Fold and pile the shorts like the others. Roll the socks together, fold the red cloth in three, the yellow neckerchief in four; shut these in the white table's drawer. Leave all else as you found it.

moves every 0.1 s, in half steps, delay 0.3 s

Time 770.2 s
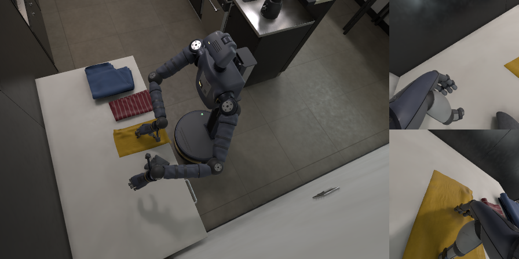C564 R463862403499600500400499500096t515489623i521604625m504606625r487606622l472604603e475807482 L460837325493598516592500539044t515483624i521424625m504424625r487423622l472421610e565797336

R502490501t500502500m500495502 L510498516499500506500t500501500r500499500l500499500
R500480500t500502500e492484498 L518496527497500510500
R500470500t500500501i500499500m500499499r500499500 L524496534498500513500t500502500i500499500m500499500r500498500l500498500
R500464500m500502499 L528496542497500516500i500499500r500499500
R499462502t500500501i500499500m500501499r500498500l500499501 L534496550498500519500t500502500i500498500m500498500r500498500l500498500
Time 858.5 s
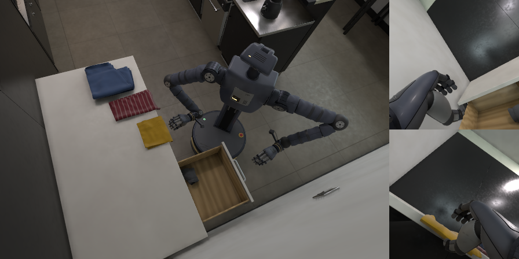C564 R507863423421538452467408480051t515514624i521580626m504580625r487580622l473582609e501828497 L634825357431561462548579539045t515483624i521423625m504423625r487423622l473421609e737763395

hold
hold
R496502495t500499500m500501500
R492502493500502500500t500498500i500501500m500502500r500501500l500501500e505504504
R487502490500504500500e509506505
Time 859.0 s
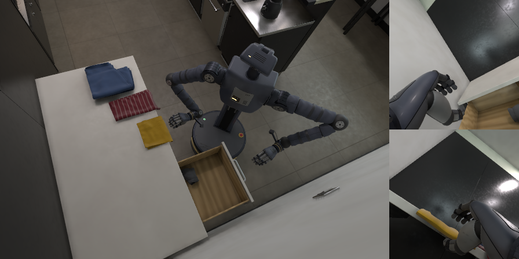C564 R507864426420537453468407481050t515514624i521579626m504579625r487580622l473582609e502829499 L634825357431561462548578539045t515483624i521423625m504423625r487423622l473421609e737763395

R483504491500506500500t500498500i500503500m500502500r500503500l500502500e509506505
R477504487500506500500l500502500e509506505
R473504485500506500500t500498500m500502500l500502500e510506510
R469502483e507504512
R466500486e505500514
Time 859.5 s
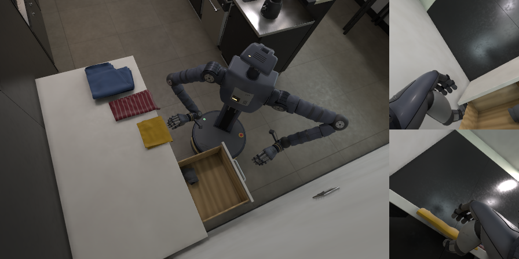C564 R504865424419537456467407482053t515513624i521581626m504581625r487581622l473583609e504830500 L634825357431561462548579539045t515483624i521423625m504423625r487423622l473421609e737763395

R463500485e504498515
R463500485e504498512
R473500488m500499500e500498507
R482498493t500501500m500499500r500498500l500497500
Rt500508500i500497500m500498500
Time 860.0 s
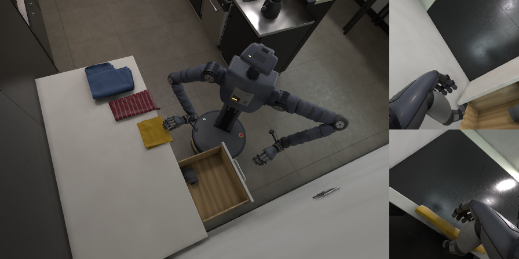C564 R495866420417537458467407483057t515511624i521582626m504583625r487583622l472585609e506831503 L634825357431561462548579539045t515483624i521423625m504423625r487423622l473421609e737763395

R497496500t500504500m500497500r500497500l500496500
R500494500t500508499i500496499r500494500l500495500
R503492500t501519497i500489499m500493499r500493500l500494500
R503492500t500501500i500499500m500499500r500495500l500496500
R501492502t501512498i500493499m500495499r500496500l500496500
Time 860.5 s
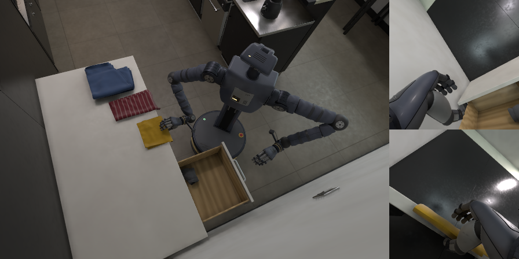C564 R491865418417537458467407483049t515516624i521580626m504580625r487580622l473581609e505830504 L634825357431561462548579539045t515483624i521423625m504423625r487423622l473421609e737763395

R498492501t502520495i500489498m500492499r500495500l500495500
R500496500t502522494i500487498
Rt499492502i500504502m500500501r500502500l500502500
Rt499482503i500509502
Rt498480504i500507501m500502501r500501500l500501500
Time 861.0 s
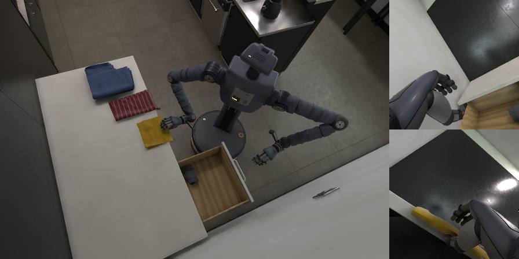C564 R492864419418538458467407483029t516528623i521569624m504574625r487573622l472574609e505830504 L634825357431561462548579539045t515483624i521423625m504423625r487423622l473421609e737763395

R497500500t499493501i500501500
R501498502t500504500i500497500m500497500r500496500l500497500
Rt501513498i500496499m500498499r500494500l500495500
R503498500t500505500i500498500m500498500r500498500l500498500
Rt501510498i500496499m500497499r500495500l500495500
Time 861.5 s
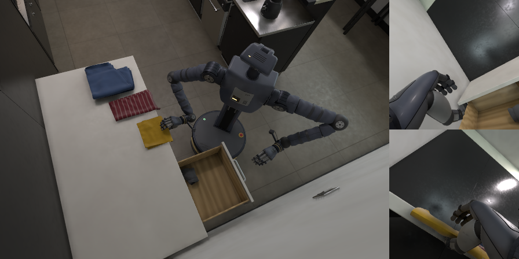C564 R492863419417537458467407483039t514518625i521572625m504572625r487572622l472574609e505830504 L634825357431561462548579539045t515483624i521423625m504423625r487423622l473421609e737763395

R501500502t502520494i500489498m500494499l500496500
R501500502t504533487i500482495m500490497r500496500l500495500
Rm500491498r500497500l500497500
Rt498484505i500509503m500503502r500503500l500503500
Rt498476507i500510503
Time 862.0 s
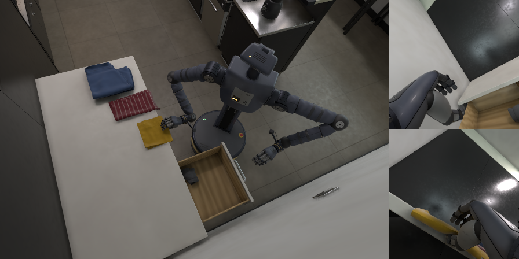C564 R493863419417537458467407483020t516531623i521565624m504568624r487566622l472568609e505830504 L634825357431561462548579539045t515483624i521423625m504423625r487423622l473421609e737763395

Rt498475507i500508503m500504502r500501500l500501500
Ri500501500
R500508500t499487504i500495499m500497500r500496500l500496500e508506507
R500510500t499496502m500499500r500494500l500494500
Rt500505499i500492498m500497499
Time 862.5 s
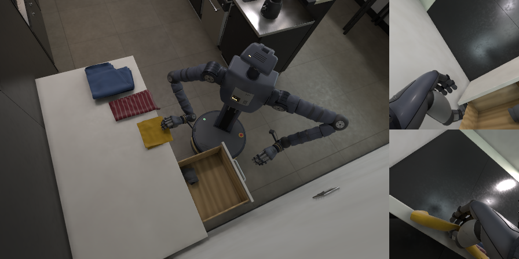C564 R493862419417537457467407483014t516538622i521568626m504566625r487567622l472569609e505829504 L634825357431561462548579539045t515483624i521423625m504423625r487423622l473421609e737763395

R500508500t502516493i499487496m500494497r500496499l500496500
R501506502t502519491i499486495m500493497
Rt504526486i499485494m500491497r500498500l500498500
R501502502t504528483i499482492m500493497
R503504500i499481492m500493497r500498500l500498500
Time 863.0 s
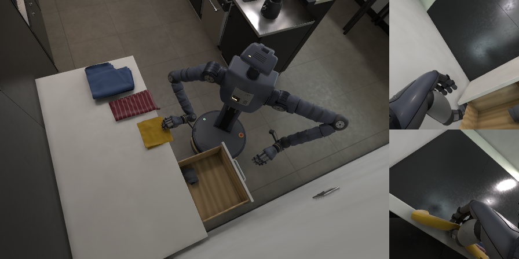C564 R493863419417537458467407483002t516544621i521558624m504562624r487560622l472562609e506830505 L634825357431561462548579539045t515483624i521423625m504423625r487423622l473421609e737763395

R503506500t505528482i500479491m501492497r500497500l500497500
R501506502t505528483
R501506502i497479491
Rt504526484i490483493m500490496r500498500l500498500
Ri490483493
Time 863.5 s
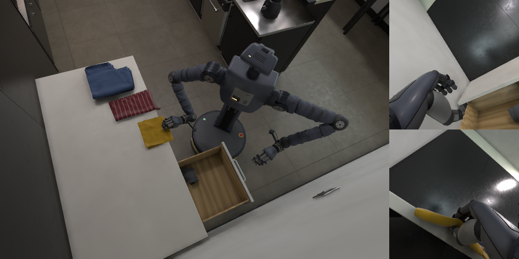C564 R493864419417537458467407483000t516547620i523559624m504558623r487557622l472559609e506831505 L634825357431561462548579539045t515483624i521423625m504423625r487423622l473421609e737763395

Ri494480491
Ri498477490m502488496r500498499
Rt508525484l500499500
Ri500476489
Rm502487495r500498500
